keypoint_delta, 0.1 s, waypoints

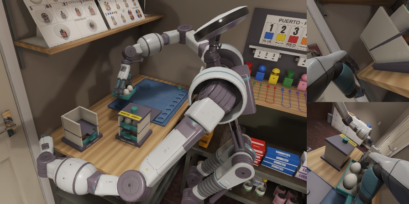R -155 722 1369, 1 100 1, -35 2 -94, 119, tips 22 -28 144, 30 139 148, 6 139 150. L -531 900 966, -26 76 59, 39 64 -66, 60, tips 21 -18 153, 30 -98 155, 6 -98 155. Base. Camera 931, 3 51 86, 100 -5 0

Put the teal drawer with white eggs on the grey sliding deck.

R487473436535501477462498519t498515505i500480506m500489502 L500499500498497502502503496t500500500i500500500m500499500 B500500500
